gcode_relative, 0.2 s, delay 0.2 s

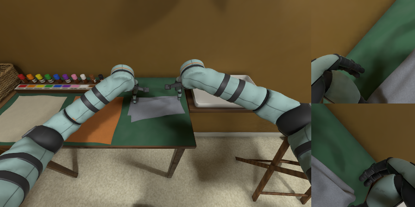R 638 -105 53, 0 0 -100, 100 0 0, 48, tips 13 8 105, 18 69 105, 4 69 106. L 650 99 28, 0 0 -100, -100 0 0, 76, tips 13 5 105, 18 -84 106, 3 -84 105. Base. Head 0 34. Camera 218 0 469, 65 0 -76, 0 -100 0

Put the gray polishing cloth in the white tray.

T2 G91 G1 X0.2 Y0.1 Z-1.0 A0.0 B0.0 C0.0 S75.9
